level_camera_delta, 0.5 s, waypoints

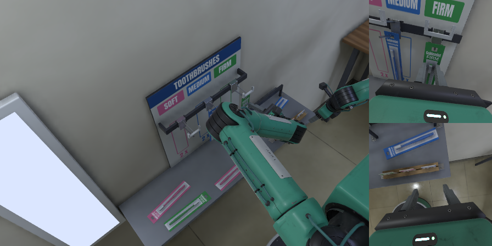R 468 1123 825, -24 92 30, 77 0 64, 66. L 145 951 765, -70 10 71, 71 -1 70, 22. Base. Camera 1217, -10 80 60, 99 13 0

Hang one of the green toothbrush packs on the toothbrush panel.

R500500500 L476505530499501501498 B500500500
